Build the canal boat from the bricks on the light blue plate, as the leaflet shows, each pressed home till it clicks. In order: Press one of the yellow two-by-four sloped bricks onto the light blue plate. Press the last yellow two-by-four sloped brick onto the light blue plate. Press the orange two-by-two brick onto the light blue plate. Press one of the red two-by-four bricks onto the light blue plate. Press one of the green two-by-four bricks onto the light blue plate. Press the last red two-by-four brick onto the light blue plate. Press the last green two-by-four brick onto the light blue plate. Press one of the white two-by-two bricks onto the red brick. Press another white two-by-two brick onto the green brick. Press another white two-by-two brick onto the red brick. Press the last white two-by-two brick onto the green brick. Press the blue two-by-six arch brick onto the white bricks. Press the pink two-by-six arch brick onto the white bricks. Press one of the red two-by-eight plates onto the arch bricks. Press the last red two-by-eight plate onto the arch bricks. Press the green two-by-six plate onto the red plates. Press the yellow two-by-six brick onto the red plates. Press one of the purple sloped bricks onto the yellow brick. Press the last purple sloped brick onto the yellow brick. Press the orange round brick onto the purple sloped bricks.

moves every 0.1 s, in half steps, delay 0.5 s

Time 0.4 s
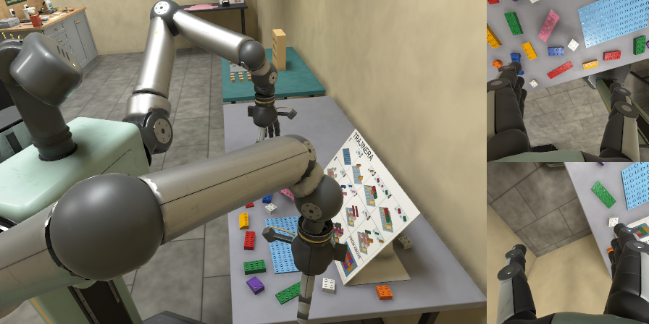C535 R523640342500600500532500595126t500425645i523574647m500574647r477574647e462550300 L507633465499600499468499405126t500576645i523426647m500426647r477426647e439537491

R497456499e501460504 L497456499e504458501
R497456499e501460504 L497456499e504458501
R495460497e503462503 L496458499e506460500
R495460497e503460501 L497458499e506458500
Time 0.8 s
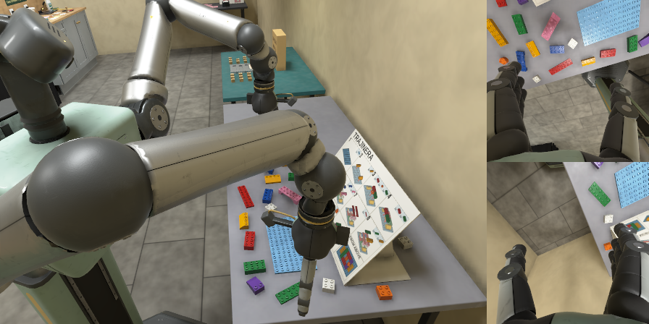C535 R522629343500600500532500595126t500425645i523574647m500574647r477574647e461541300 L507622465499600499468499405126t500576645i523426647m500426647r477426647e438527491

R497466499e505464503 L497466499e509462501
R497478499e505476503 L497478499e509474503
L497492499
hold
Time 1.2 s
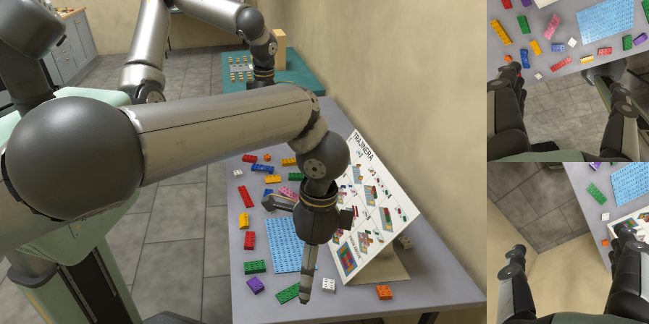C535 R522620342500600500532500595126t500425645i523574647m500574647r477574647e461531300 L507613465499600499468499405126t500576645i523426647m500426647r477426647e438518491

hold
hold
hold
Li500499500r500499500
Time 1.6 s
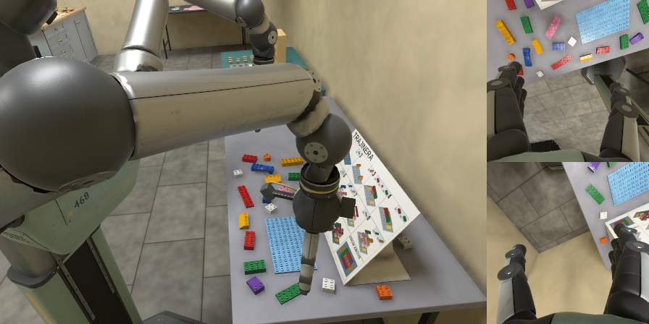C535 R522616342500600500532500595126t500425645i523574647m500574647r477574647e462526300 L507609465499600499468499405126t500576645i523426647m500426647r477426647e439512492

Li500492496r500492496
Li500484492r500484492
Li500481489r500481489
Li500483489r500483489
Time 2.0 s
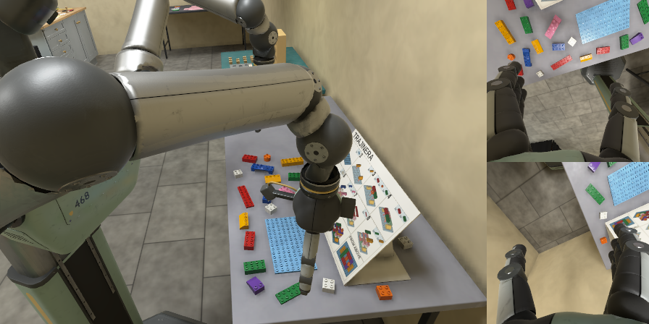C535 R522616342500600500532500595126t500425645i523574647m500574647r477574647e462526300 L507609465499600499468499405126t500576645i523426647m500426647r477426647e439513492

Li500487491r500487491
Li500491493r500491493
Li500495496r500495496
hold
Li500498498r500498498
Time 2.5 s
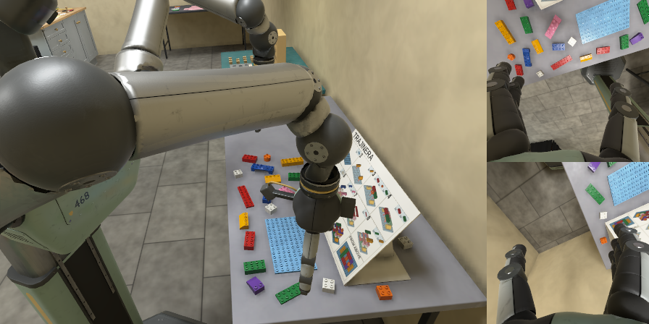C535 R522616342500600500532500595126t500425645i523574647m500574647r477574647e462526300 L507609465499600499468499405126t500576645i523409638m500426647r477409638e439513492

L499500504499494498500
L505506515497482497500
L511514528494468496500i500498498r500498498
L516522541494456494500i500497497r500497497
L517532551491446492500e493546536
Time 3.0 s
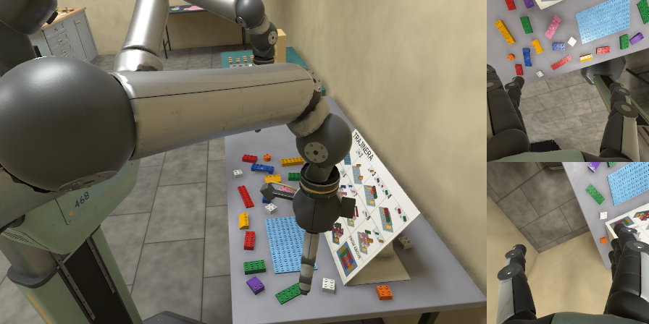C535 R522616342500600500532500595126t500425645i523574647m500574647r477574647e462526300 L507609465499600499468499405126t500576645i523399630m500426647r477399630e439513492

L518544559489436493500e493558542
L517556564488430496500e499564540
L515570565489424499500e503572541
L511584564491420503500e509580539
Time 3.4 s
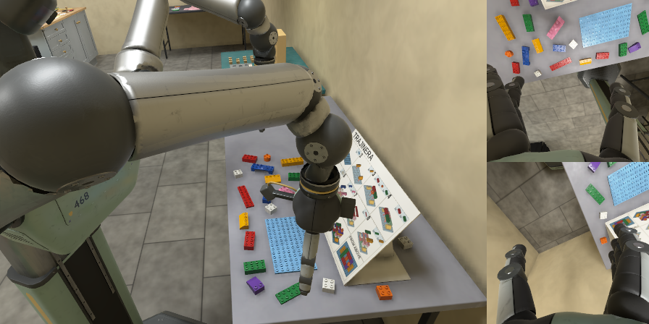C535 R522616342500600500532500595126t500425645i523574647m500574647r477574647e462526300 L509611470502600497485497401126t500576645i523400631m500426647r477400631e438517496

L507594559491420505500e513582534
L503604552492420507500e518582528
L499606542495424510500e526580521
L496602533499430511500e532578515
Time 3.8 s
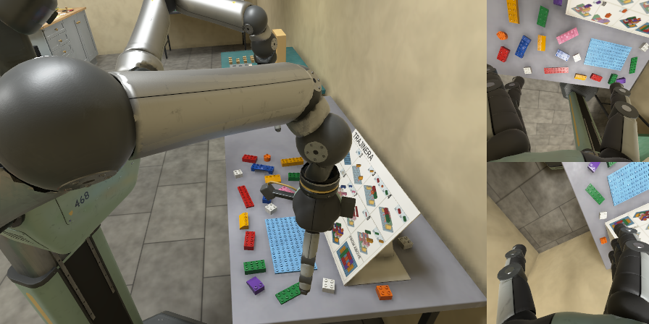C535 R522615343500600500532500595126t500425645i523574647m500574647r477574647e462526300 L514622483508599490534488407126t500576645i523399631m500426647r477399631e436531505

L494600527504436511500e535574509
L496590520506444511500e539560502
L494576515506452511500e535550499
L494562513507460508500e529546499
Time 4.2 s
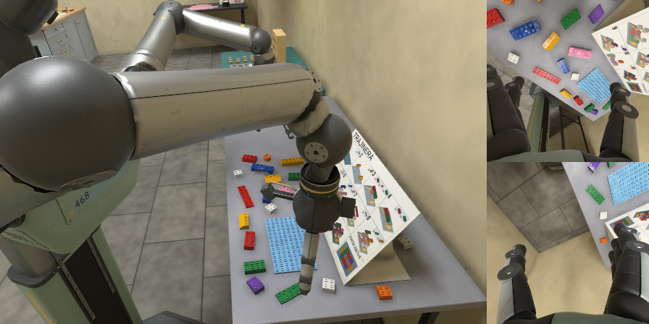C535 R522616343500600500532500595126t500425645i523574647m500574647r477574647e462526300 L516644496509599489582486444126t500576645i523399631m500426647r477399631e439548511

L497548509508468506500
L498536507508476504500
L495522504505486503500
L496506501503494501500
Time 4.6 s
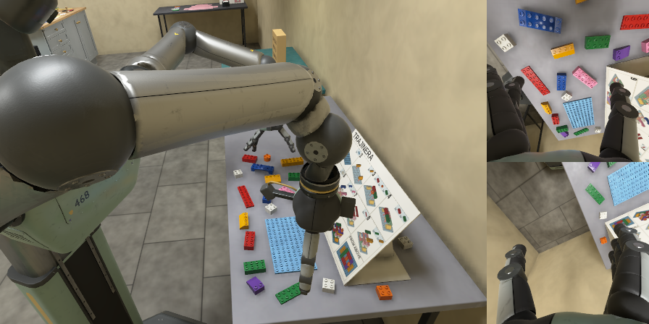C535 R522616342500600500532500595126t500425645i523574647m500574647r477574647e462526300 L515667502503600495599496490126t500576645i523399631m500426647r477399631e446561512

L497498499
hold
hold
hold
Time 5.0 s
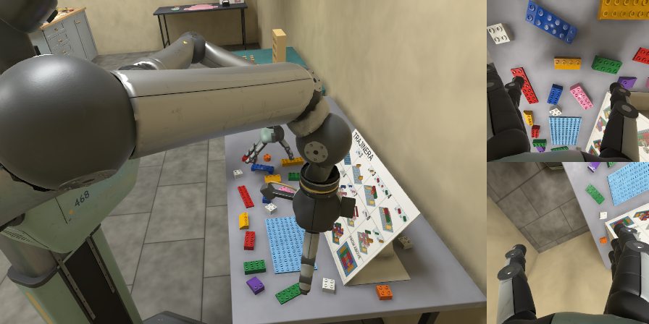C535 R522616342500600500532500595126t500425645i523574647m500574647r477574647e462526299 L515676504500600499600500508126t500576645i523399631m500426647r477399631e451566511

hold
hold
L496494499
hold
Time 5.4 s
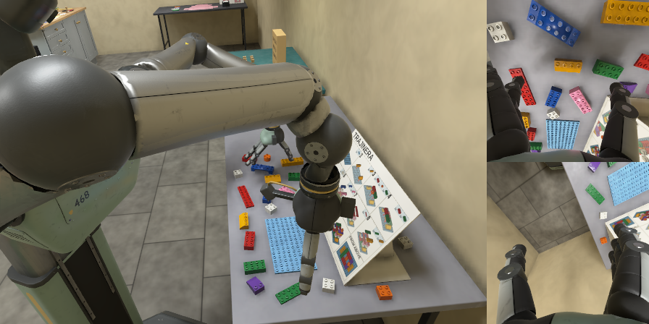C535 R522616342500600500532500595126t500425645i523574647m500574647r477574647e462526299 L515676504500600500600500510126t500576645i523399631m500426647r477399631e451566511

hold
L497498497
hold
L497500499t500498500i500498498m500502500r500498498
L497506499t500495500m500506500
L497514499t500492500m500509500
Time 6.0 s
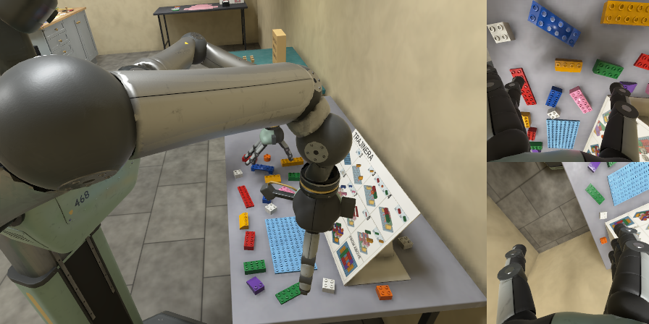C535 R522616342500600500532500595126t500425645i523574647m500574647r477574647e462526299 L514676504500600500600500510126t500576645i523399631m500426647r477399631e450566511

L497516499t500490500m500510500
L497516499t500490500m500510500
L497516499t500491500m500510500
L497514499t500493500m500510500
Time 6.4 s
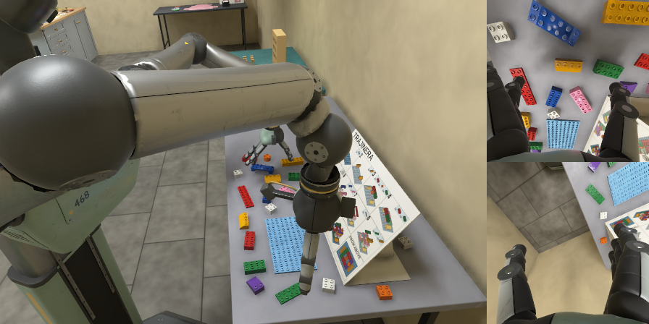C535 R522616342500600500532500595126t500425645i523574647m500574647r477574647e462526299 L514677504500600500600500510126t500573645i523400631m500429647r477400631e451566511

L497512497t500494500m500511500
L497512499t500494499m500504500
L499512498t500493499m500504500
L499510498t500492500m500503500
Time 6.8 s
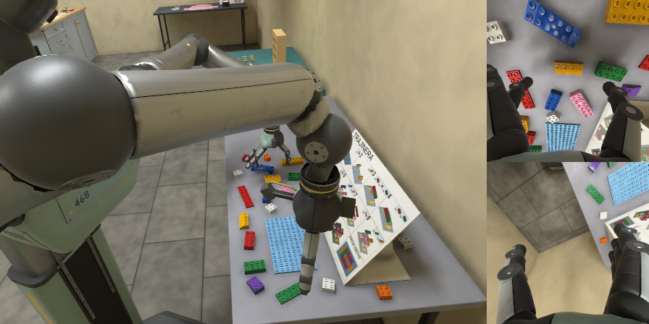C535 R522616342500600500532500595126t500425645i523574647m500574647r477574647e462526299 L514681504500600500600500510102t500562646i523400632m500442647r477400632e452568511

Lt500500501i500498498m500508500r500498498
Lt500490501i500501500m500523498r500501500
Lt500500499i500497497m500499500r500497497
Lt500497499m500493500
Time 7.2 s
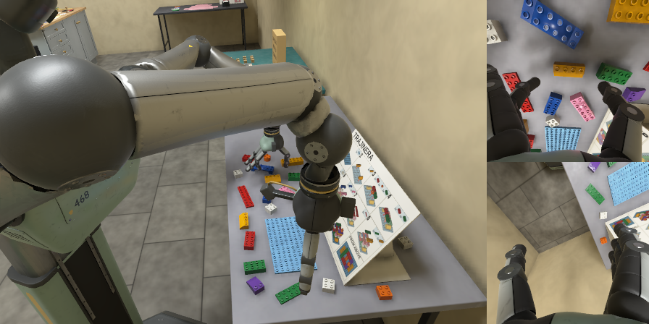C535 R522616342500600500532500595126t500425645i523574647m500574647r477574647e462526299 L514684504500600500600500510087t500555645i523400632m500450647r477400632e453569511

Lt500499499m500490500
L497502499t500499500i500497498m500495500r500497498
L498516494m500498500
L499524492i500496497r500496497
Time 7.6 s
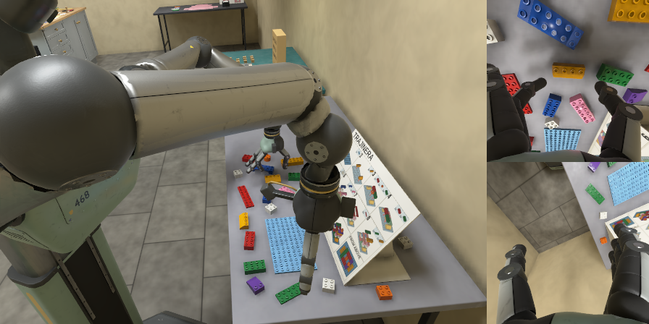C535 R522616342500600500532500595126t500425645i523574647m500574647r477574647e462526299 L514685504500600500600500510067t500549646i523403634m500464646r477403634e454569510

L500518494
hold
hold
L497498499
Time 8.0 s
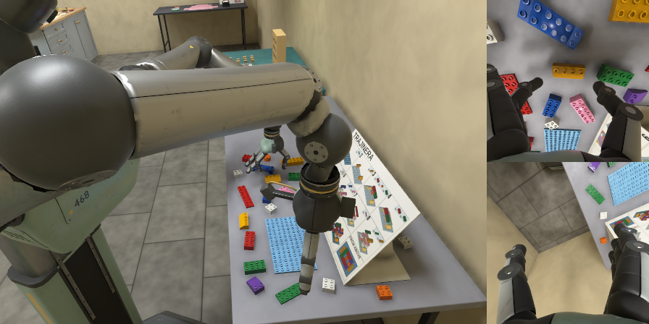C535 R522615342500600500532500595126t500425645i523574647m500574647r477574647e462526299 L514686503500600500600500510078t500548645i523400631m500453647r477400631e454570510

L497514499
L499532498t500499500i500499499m500501500r500499499
L499536498t500495500m500505500
L498528501t500492500m500508500
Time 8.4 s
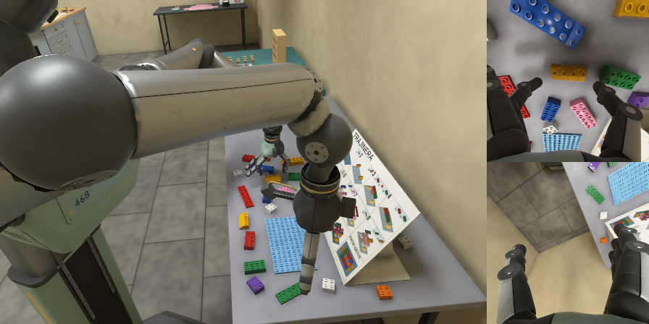C535 R522616342500600500532500595126t500425645i523574647m500574647r477574647e462526299 L515689503500600500600500510078t500549645i523398630m500453647r477398630e456571510

L497514499t500490500m500511500
Lt500491500m500511500
Lt500491500m500505500
Lt500496499m500508499
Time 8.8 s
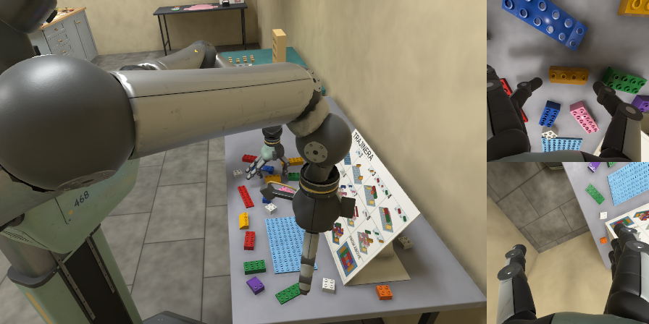C535 R522616342500600500532500595126t500425645i523574647m500574647r477574647e462526299 L515695503500600500600500510075t500547645i523399631m500454647r477399631e458573509

Lt500485497i500501501m500525494r500501501
Lt500476493i500504503m500540486r500504504
L497494499500498500500t500472492i500507506m500542484r500507506
L498480494500492500500t500470491i500507505m500544483r500507506
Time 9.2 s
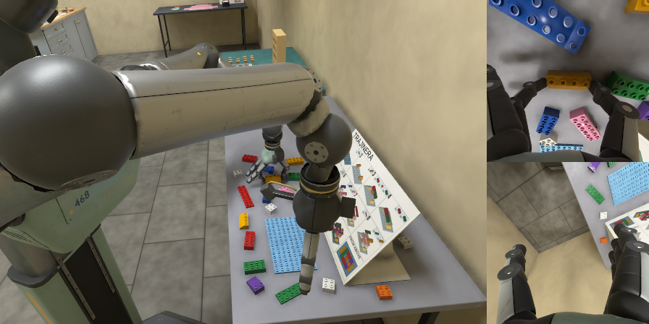C535 R522616342500600500532500595126t500425645i523574647m500574647r477574647e462526299 L515697503500600500600500510060t500540646i523399631m500462647r477399631e459574508

L499464485500482500500t500471492i500506505r500506505
L501460470500462500500i500507505r500505504
L501464458500442500500i500507504
L503468453500432500500i500504502r500503502
L503472451500428500500i500503502
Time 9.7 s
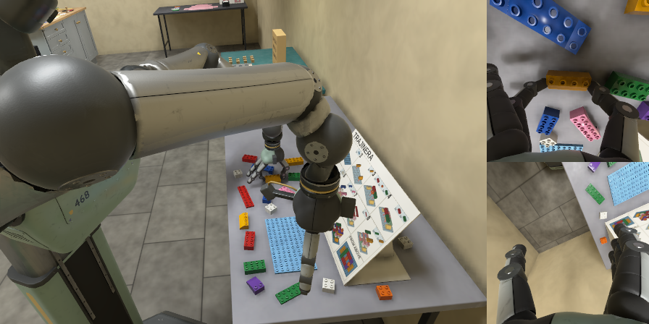C535 R522616342500600500532500595126t500425645i523574647m500574647r477574647e462526299 L515696502499600500599501511057t500538645i523404635m500464646r477404635e458574509

L504482448500426500500i500505503
L503492446500426500500
L503498446500426500500i500502501
L503498446500424500500
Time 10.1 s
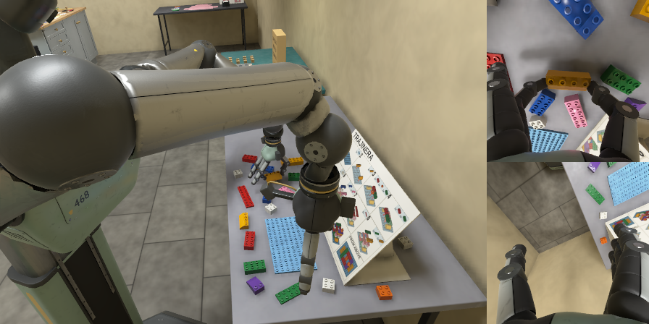C535 R522615342500600500532500595126t500425645i523574647m500574647r477574647e462526299 L515689496500600500590500543057t500538645i523413641m500464646r477411640e457572509

L504498448500424500500i500501500
L503498446500426500500
L502498449500426500500
L501496447500426500500i500503501
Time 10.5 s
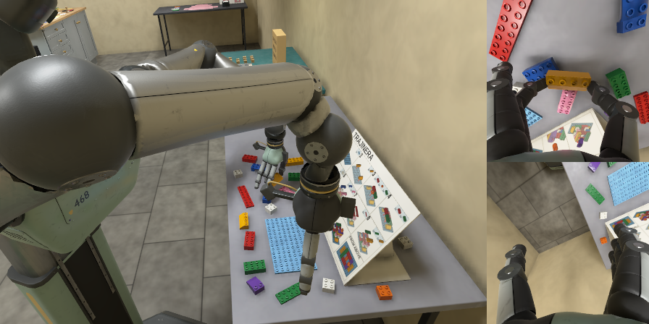C535 R522616342500600500532500595126t500425645i523574647m500574647r477574647e462526300 L516686485500600500555500584057t500538645i523417643m500464646r477413641e460573508

L503496446499424498500
L503498446499426498500
L503498446500424500500
L504496448500424500500e532514481
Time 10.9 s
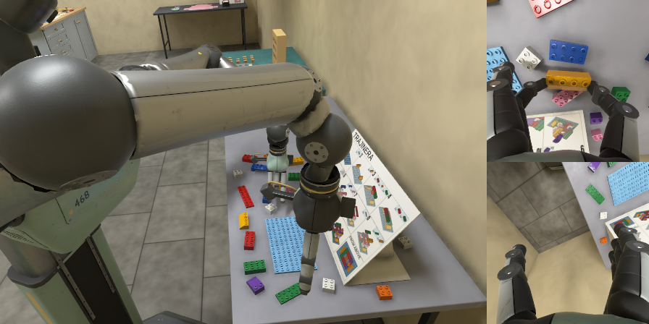C535 R522616342500600500532500595126t500425645i523574647m500574647r477574647e462526300 L518686473499600500501500600057t500538645i523419644m500464646r477413641e464576506

L503498446500426500500
L503496446500426500500
L501498447500424500500
L502498449499426498500
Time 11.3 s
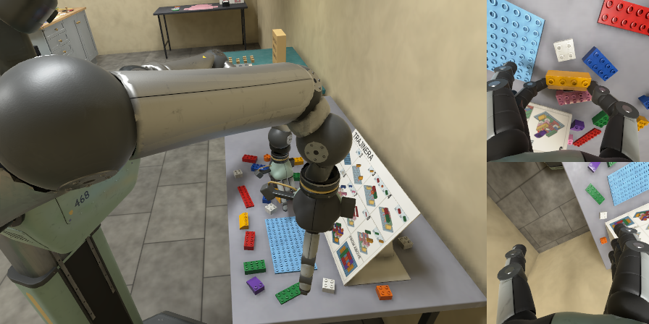C535 R522616342500600500532500595126t500425645i523574647m500574647r477574647e462526300 L519686462500600500448500585057t500538645i523421645m500464646r477413642e469580503

L503500453499432498500
L502504461500442500500
L499514473500460500500
L499522484500478500500
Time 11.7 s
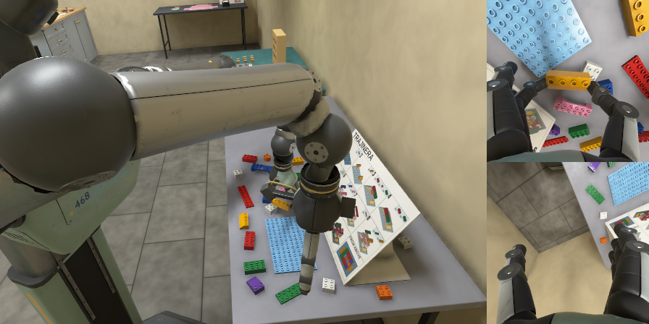C535 R522616342500600500532500595126t500425645i523574647m500574647r477574647e462526300 L520685450500600500410500544057t500538645i523421645m500464646r477413642e475584499

L500516494
hold
L496498499499500498500
L496496499
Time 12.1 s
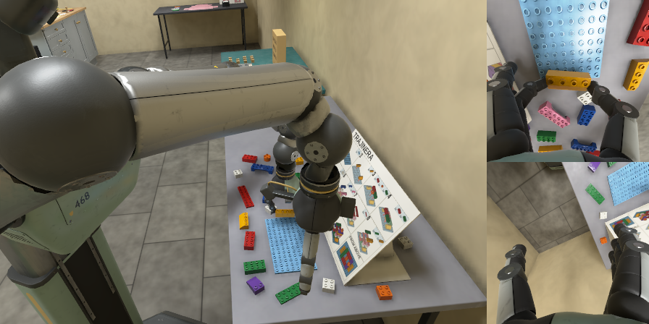C535 R522616342500600500532500595126t500425645i523574647m500574647r477574647e462526300 L521687441500600500400500498057t500538645i523421645m500464646r477413642e480588495

hold
L497498499
L494502500500498500500
L490506501
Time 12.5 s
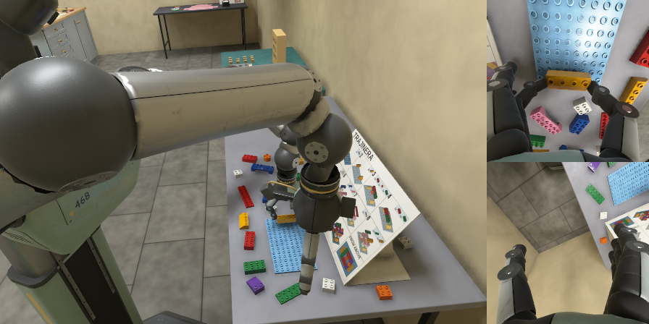C535 R522616343500600500532500595126t500425645i523574647m500574647r477574647e462526300 L521690440500600500400500492057t500538645i523421645m500464646r477413642e480589494

L492514501
L497520499
L500516500
L498508501
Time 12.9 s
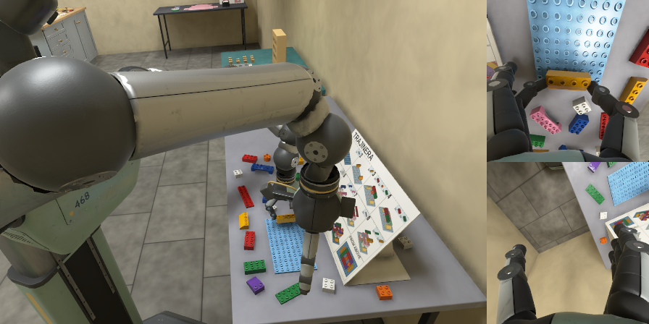C535 R522615342500600500532500595126t500425645i523574647m500574647r477574647e462526300 L521690440500600500400500492057t500538645i523421645m500464646r477413642e480589494

hold
hold
hold
L499500498
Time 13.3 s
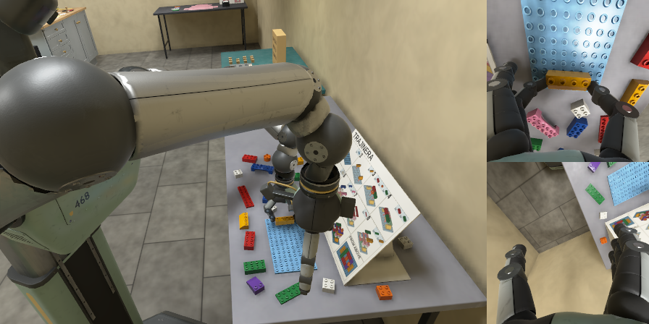C535 R522615342500600500532500595126t500425645i523574647m500574647r477574647e462526300 L520693440500600500400500491057t500538645i523421645m500464646r477413642e480590494

L499502498
L499504498
L498506501
L496512501
L494520502
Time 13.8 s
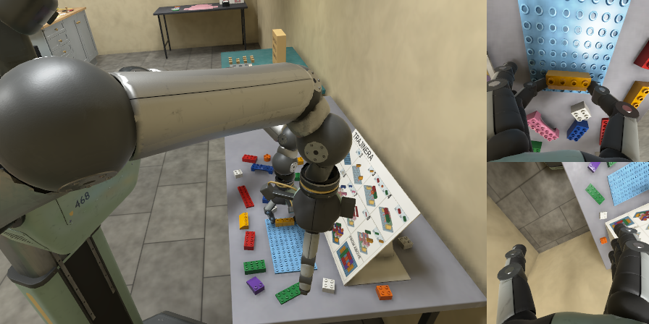C535 R522616342500600500532500595126t500425645i523574647m500574647r477574647e462526300 L520694440500600500400500491057t500538645i523421645m500464646r477413642e480590494

L492526503
L491528503
L491528503
hold
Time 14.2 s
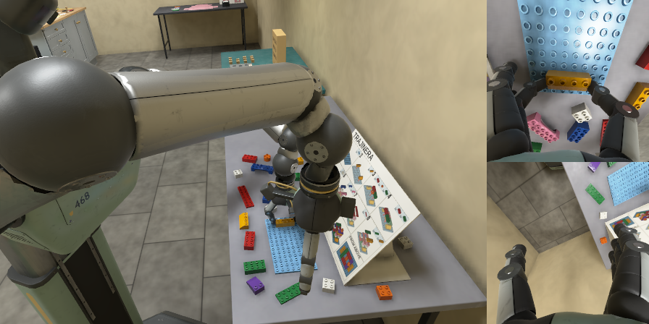C535 R522615342500600500532500595126t500425645i523574647m500574647r477574647e462526300 L520695440500600499400500491057t500538645i523421645m500464646r477413642e480591493

hold
L491530503
L489532504
hold
